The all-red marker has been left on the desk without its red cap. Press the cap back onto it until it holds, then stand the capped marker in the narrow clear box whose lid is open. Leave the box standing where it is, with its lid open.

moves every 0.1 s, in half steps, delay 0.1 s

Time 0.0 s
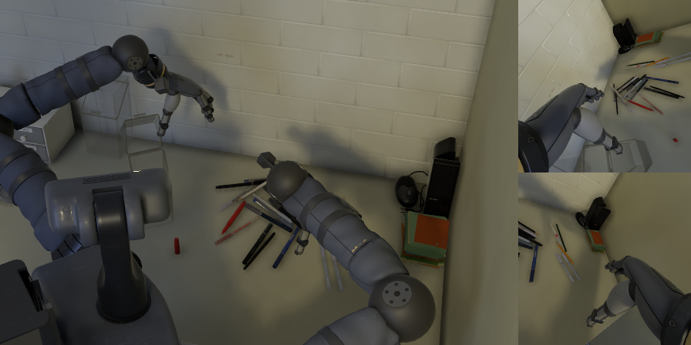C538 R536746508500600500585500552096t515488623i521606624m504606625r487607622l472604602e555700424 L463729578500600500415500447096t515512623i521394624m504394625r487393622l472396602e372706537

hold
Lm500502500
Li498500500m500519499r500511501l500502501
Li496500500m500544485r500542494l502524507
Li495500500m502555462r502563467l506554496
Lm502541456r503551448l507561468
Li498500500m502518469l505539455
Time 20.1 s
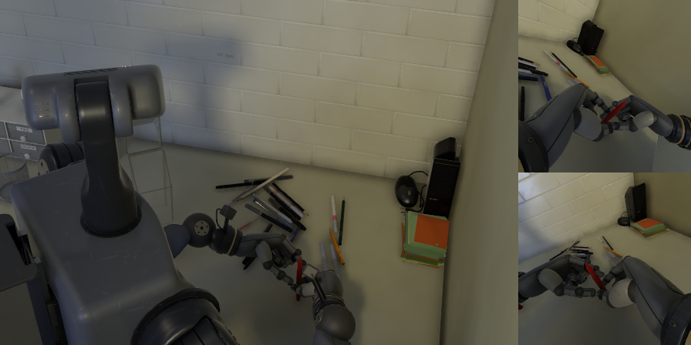C538 R526786514440558555568500574000t514538624i516558625m506544568r490540560l479540554e523762391 L523781517565543437432497427017t516475624i515431626m506456567r490459560l478460555e405766491

Rm500500497r500501497l500501498 Lm500500502r500500502l500500502
Lr500500502
Rm500501498r500501498l500501498 L497500503m500500502r500500502
L491500510m500500502r500500502l500500501
L485500516m500500502r500500502
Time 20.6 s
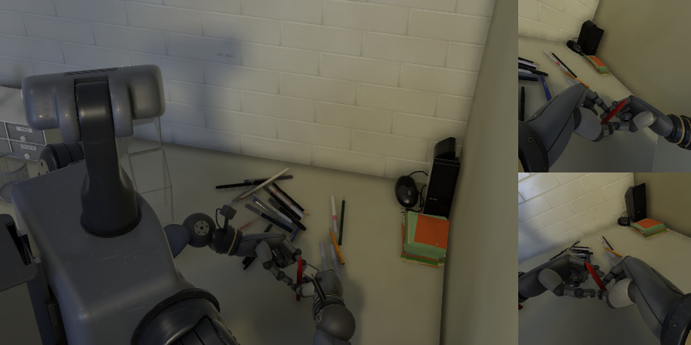C538 R526786514440558555568500574000t514538624i516559625m506544564r490541557l478541552e523762391 L523781518565543437432497427017t515476624i515430626m506457571r490460563l478460558e405766491

L477498520m500500502r500500502
Ri502489496m500500499r500501499l500501500 L468492524503502503500m500500502l501501501
L460486528509506505500
L451484529516512509500
L445486531523518513500
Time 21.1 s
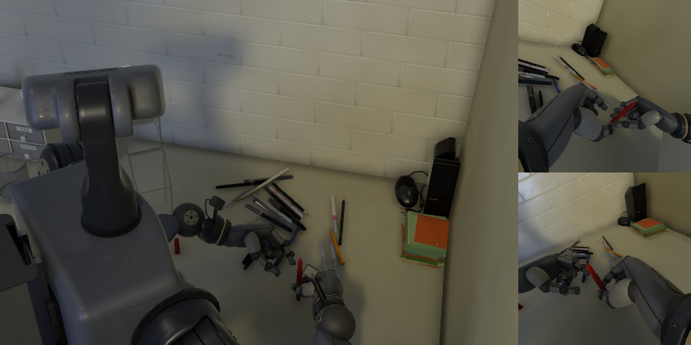C538 R526786514440558555568500574000t514538624i516558625m506545563r490543556l478542551e523762391 L515779523563546437430498428017t515476624i515430626m506457574r490460566l479461560e399764496

L438488533527520514500
L431488533529520515500
L425490534529520515500
L423492533529520515500
L421494534529520515500e450454520
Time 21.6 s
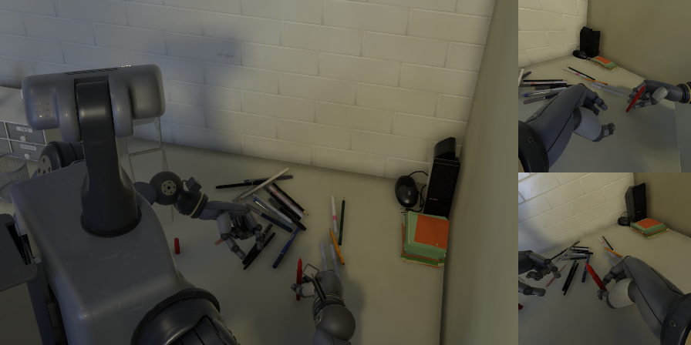C538 R526786514440558555568500574000t514538624i516558625m506545563r490543555l478542551e523762391 L497777533544569442419504442017t515476624i515430626m506457574r490460566l479461560e386753509

L419494532529520515500
Rt503510497 L422496531527520514500
L424498531527520514500
L427498528529520515500
L432500525529520515500
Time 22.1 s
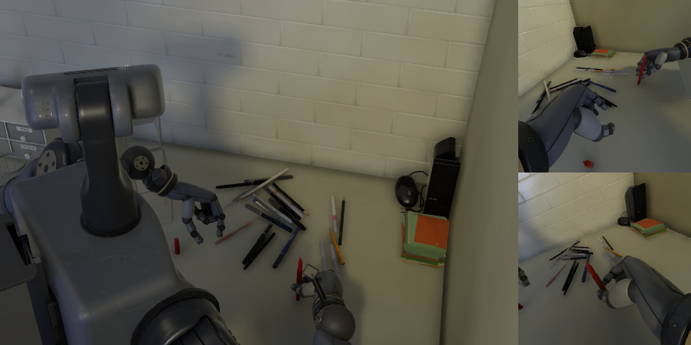C538 R526786514440558555568500574000t515538624i516558625m506545563r490543555l478542551e523762391 L474776542524587457409505460017t515476624i515430626m507457574r490460566l479461560e373740513

L441500522529520515500
L448502520527518514500
L462502514523516513500
L476502509518512510500
L490500505509506505500
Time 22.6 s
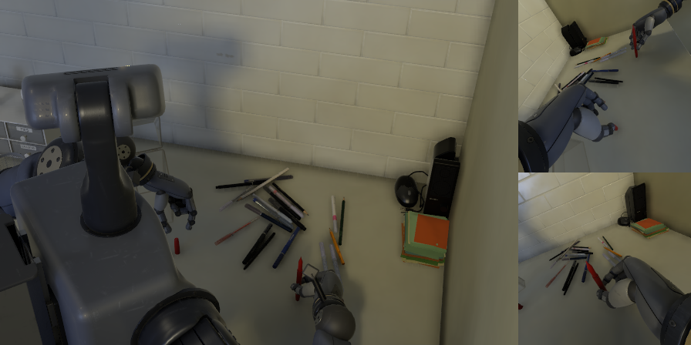C538 R526786514440558555568500574000t515537624i516558625m506545563r490543555l478542551e523762391 L458777549506598479403501477017t515476624i515430626m506457574r490460566l479461560e366732512

hold
hold
L501518498
L501534498
L500540500
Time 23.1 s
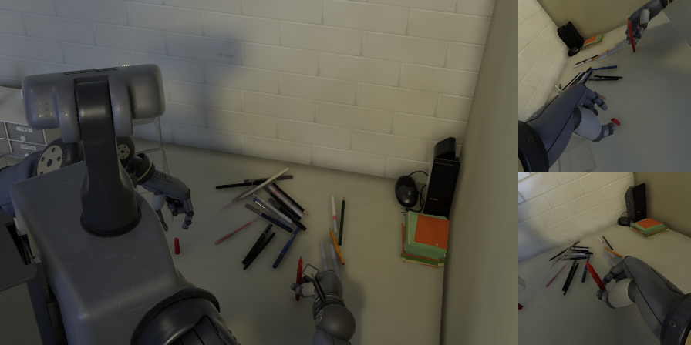C538 R526786514440558555568500574000t515537624i516558625m506545563r490543555l478542551e523762391 L457779550504598483402500480017t515476624i515430626m506457574r490460566l479461560e365731512

L500538500
L500530500
L500522500
L500518500
L500514500
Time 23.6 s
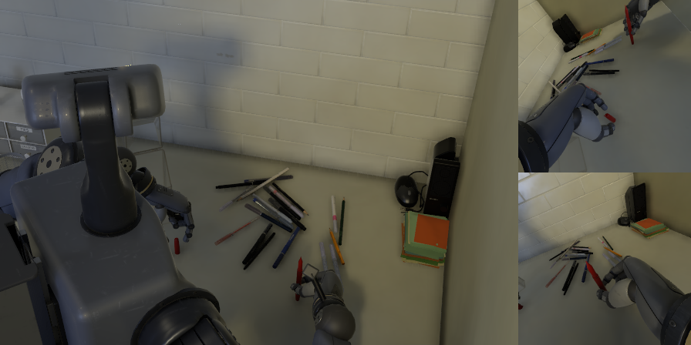C538 R526786514440558555568500574000t515537624i516558625m506545563r490543555l478542551e523762391 L457787550504598483402500480017t515476624i515430626m506457574r490460566l479461560e367734511

L499508498
hold
L500500500
hold
hold
hold
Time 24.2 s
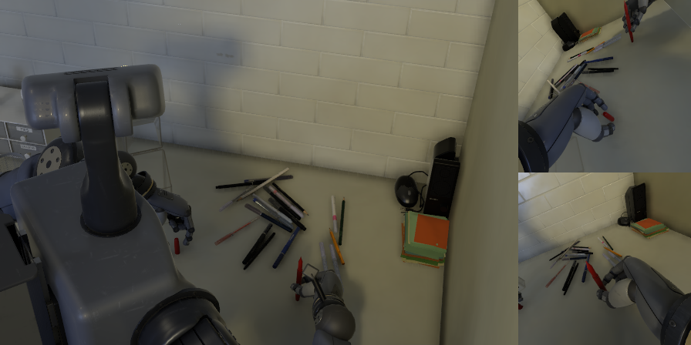C538 R526786514440558555568500574000t515537624i516558625m506545563r490543555l478542551e523762391 L457790550504598483402500480017t515476624i515430626m507457574r490460566l479461560e367735510

L500500500t500495500i500507500
hold
Lt500495500i500508499
Lt500495500i501508500
Lt500496500
Lt500495500i501506500
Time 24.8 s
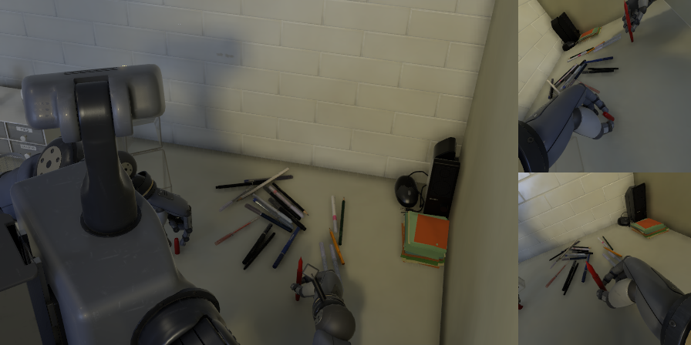C538 R526786514440558555568500574000t515537624i516558625m506545563r490543555l478542551e523762391 L457790550504598483402500480007t515470624i515439626m507457574r490460566l479461560e367735510

Lt500495500i501507499
Lt500498499i500505498
Lt500494498i501508497m500500499r500500499l500500499
Lt501489496i502511496m500500497r500500497l500500497
Lt501487496i502511496l501500497
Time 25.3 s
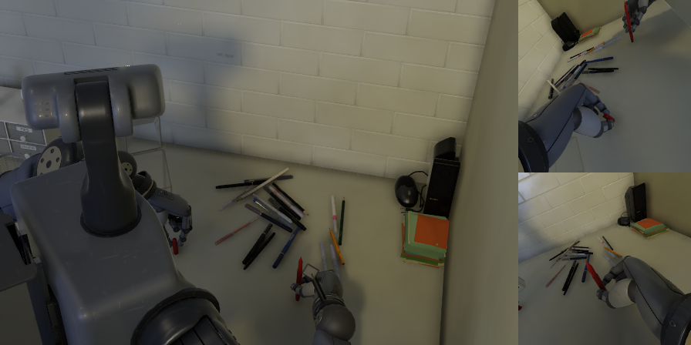C538 R526786514440558555568500574000t515537624i516558625m506545563r490543555l478542551e523762391 L457790550504598483402500480002t515468625i516445626m506457574r490460566l479461560e367735510

Li502512496m500500497r500500497
Lm500500497r500500497l501499497
Lm500500497
Lm500500497r500500497l500500498
Lm500500497r500500497l500500498
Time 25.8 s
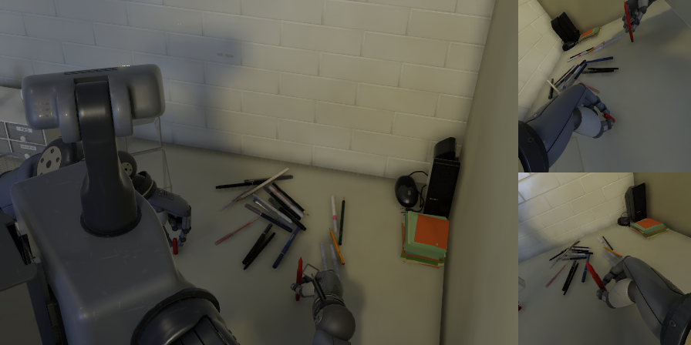C538 R526786514440558555568500574000t515537624i516558625m506545563r490543555l478542551e523762391 L457790550504598483402500480001t515467624i516445626m507457569r490460561l479460555e367735510

hold
Lm500500497r500499498l500499498
L500496500
L500488500
L502474499499502502500m500499498r499499499l500499499
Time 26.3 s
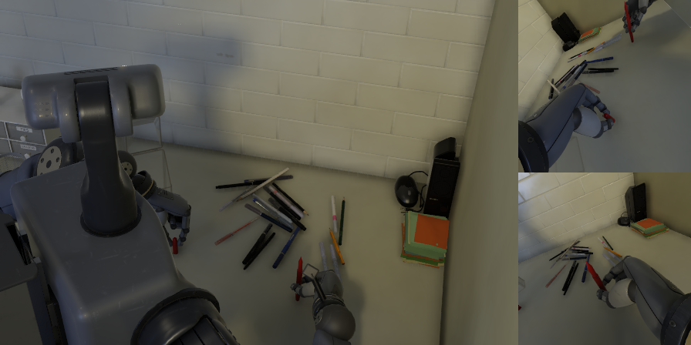C538 R526786514440558555568500574000t515537624i516558625m506545563r490543555l478542551e523762391 L457789550504598483402500480001t515467624i516445626m507456565r491459558l479460552e367735510

L504456499499506502500
L516438495500510500500
L534422485500514500500r500499499l500499499
L553418478500516500500
L567426472500516500500
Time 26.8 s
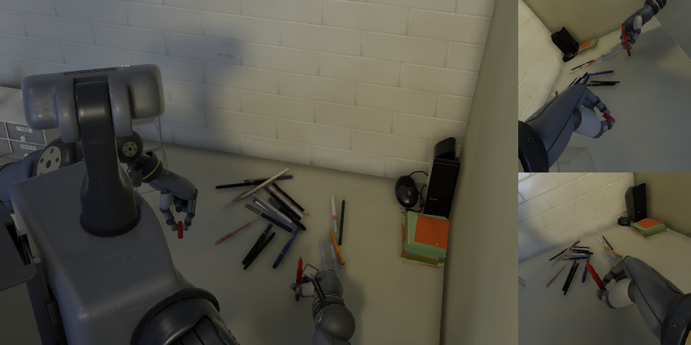C538 R526786514440558555568500574000t515537624i516558625m506545563r490543555l478542551e523762391 L462773548501598483401499488002t515467624i516445626m507455563r490458556l478458551e367730516

L577436467500514500500
L583446462500514500500
L581456462498512499500
L574464464499510498500e554452577
L566472468499510498500e554442571
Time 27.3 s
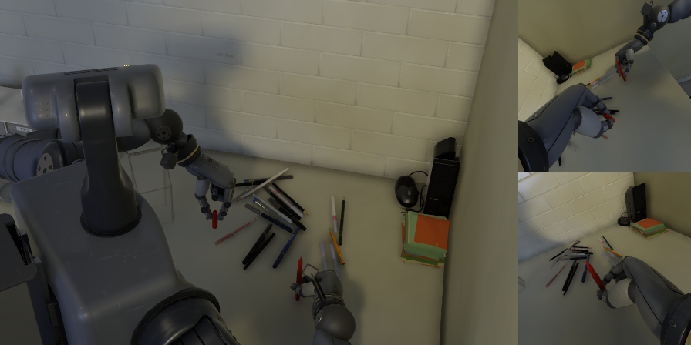C538 R526786514440558555568500574000t515537624i516558625m506545563r490543555l478542551e523762391 L483758538499598483400499501002t515467624i516445626m507455563r490458556l478458551e380722538

L559478470501508498500e559482547
L559480472501508498500e569546519
L561482471498508499500e582576506
L571484465498510499500e597570504
L586484459499512498500
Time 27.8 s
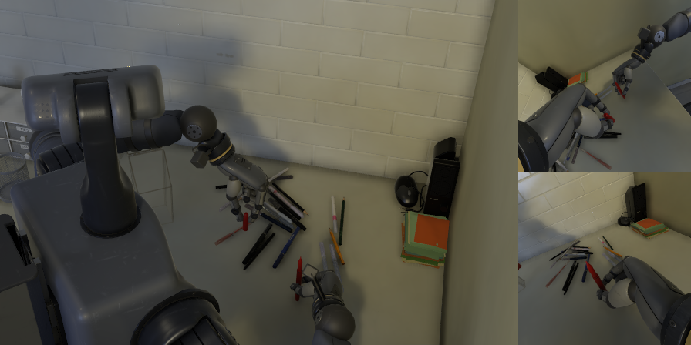C538 R526786514440558555568500574000t515537624i516558625m506545563r490543555l478542551e523762391 L499753530497598483400499509002t515467624i516445626m507455563r490458556l478458551e398724549

L594488453501516498500
L594496451501518498500
L580506457500518500500
L556514467500516500500
L532514478501512498500
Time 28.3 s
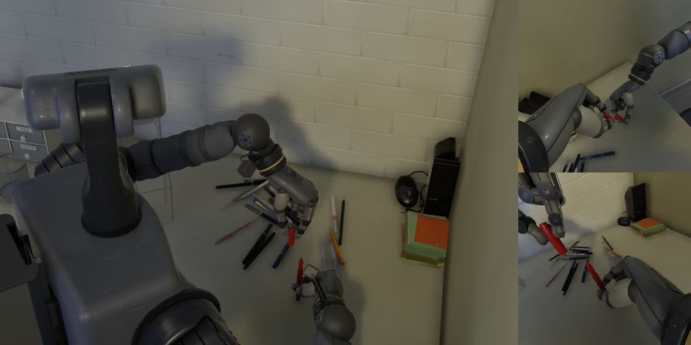C538 R526786514440558555568500574000t515537624i516558625m506545563r490543555l478542551e523762391 L521752519495598483403499524002t515467624i516445626m507455563r490458556l478458551e429736548

L511508491
L502502499
hold
hold
L502502499499500498500
R501502498 L503506497497500495500
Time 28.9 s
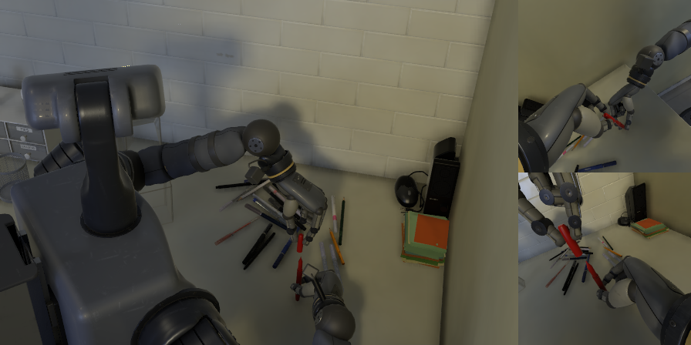C538 R526786514440558555568500574000t515537624i516558625m506545563r490543555l478542551e523762391 L525754516495598483404500529002t515467624i516445626m507455563r490458556l478458551e434738547

R500504500 L501512496t502488496r500499500
R500504500501500498500 L501518498
L500522500
L500522500
L500524500
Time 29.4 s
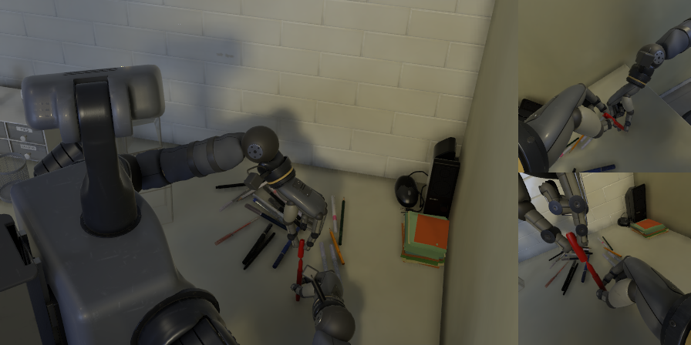C538 R526786514440558555568499574000t516537624i516558625m506545563r490543555l478542551e523762391 L526757515497598482404502529001t516466624i516445626m507455563r490457556l478458551e432740545

L500524500
L500524500
L500522500
Rt500511497 L500518500
L500514500
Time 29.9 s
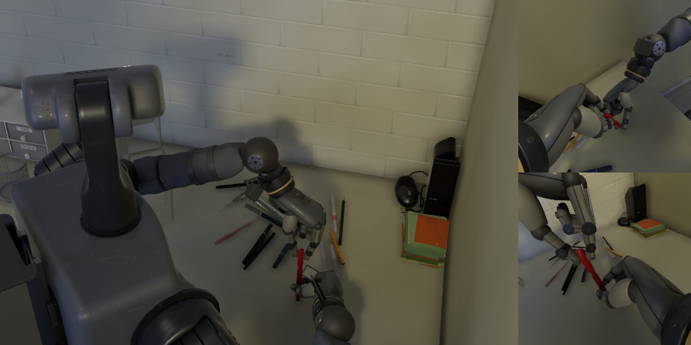C538 R526786514440558555568499574000t516537624i516558625m506545563r490543555l478542551e523762391 L526764515497598482404502529001t516466624i516445626m507455563r490457556l478458551e430742544

L500510500
L500506500
hold
hold
hold
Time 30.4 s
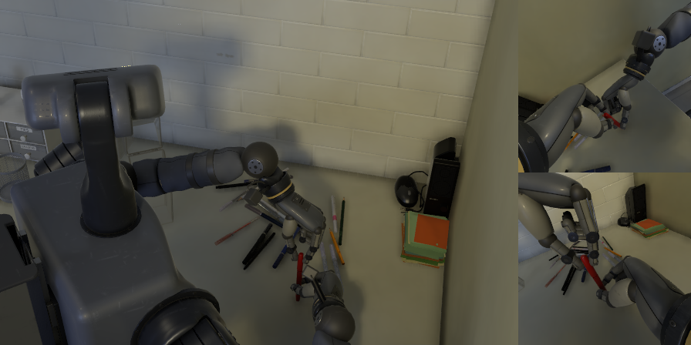C538 R526786514440558555568499574000t516537624i516558625m506545563r490543555l478542551e523762391 L526766515497598482404502529001t516466624i516445626m507455563r490457556l478458551e430742543

Lt501494499i501506498
Lt501500500i500501500
Lt500501500i500498500
Lt500502500i500497500
Lt500503500i500496500
Lt500508500i499490500m500500502r500501502l500501501
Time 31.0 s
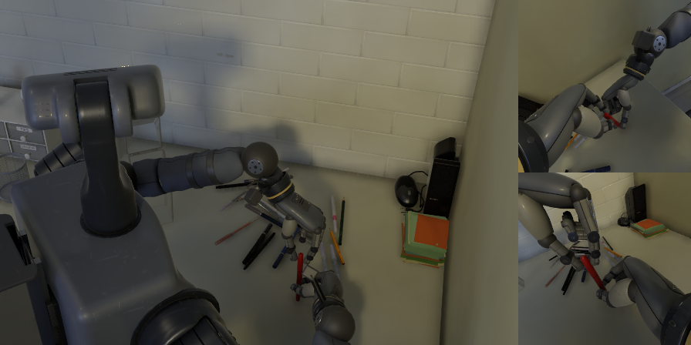C538 R526786514440558555568499574000t516537624i516558625m506545563r490543555l478542551e523762391 L526766515497598482404502529005t516469624i516442626m507455563r490457556l478458551e430742543

Lt499512500i499486500m500503504r500500504l501503503
Lt499507500i499489499m500501507r500501504l500501504
Lm500500504r500503504l500501503
Lm500499506r500502504l500501506
Lm500500505r500502504
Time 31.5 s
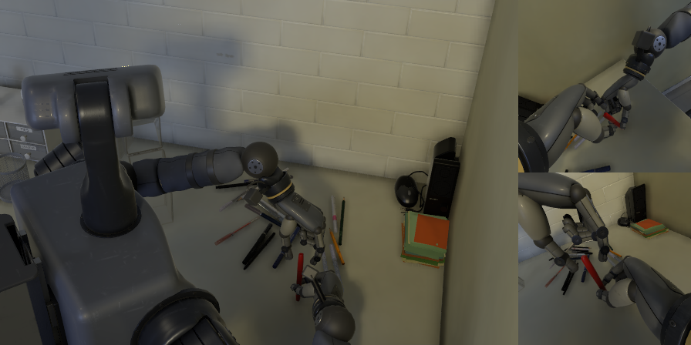C538 R526786514440558555568499574000t516537624i516558625m506545563r490543555l478542551e523762391 L526766515497598482404502529021t515479624i515428625m507457569r490460561l478460555e430742543

Lr500500502
Lr500500502
hold
Lr500500502
hold
L494502492
L484502478501500502500
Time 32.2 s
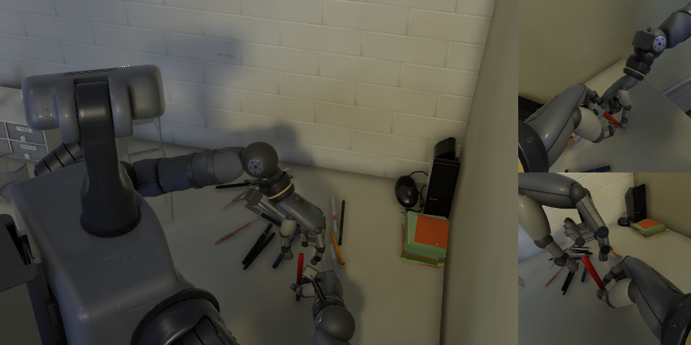C538 R526786514440558555568499574000t516537624i516558625m506545563r490543555l478542551e523762391 L526766515497598482404502529021t515479624i515428625m507457574r490460566l478461559e430742543

L473502479503502505500
L464502495
L467500507
L481500507
L495500503
